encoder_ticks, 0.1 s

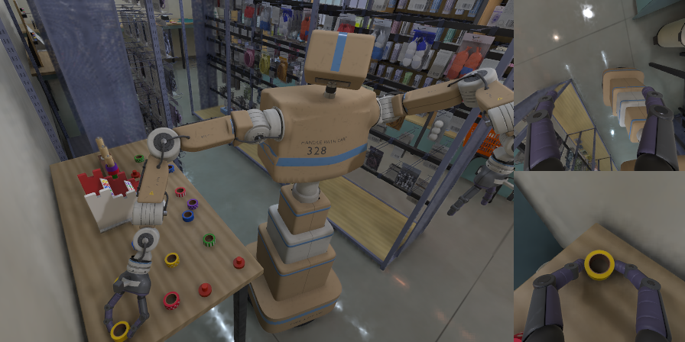R joints -17 92 -27 78 -2 -11 -155, 373 -760 17, 62 -41 -67, -56 -83 0, 40, tips 0 -29 146, 0 28 147. L joints 130 21 -125 76 -81 39 -133, 454 280 234, 0 0 -100, 0 -100 0, 126, tips 0 75 146, 0 -74 147. Torso joints 497. Base. Camera 758 -560 772, -74 30 -60, 34 94 5
1851,3093,1738,2930,2028,1921,289,40,0,-29,146,0,28,147,3526,2291,621,2916,1128,2490,532,126,0,75,146,0,-74,147,497,0,0,2048

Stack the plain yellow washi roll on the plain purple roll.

1833,3180,1661,2982,2080,1901,395,23,0,-18,143,0,11,142,3526,2292,621,2917,1128,2490,531,126,0,75,146,0,-74,147,497,0,0,2048
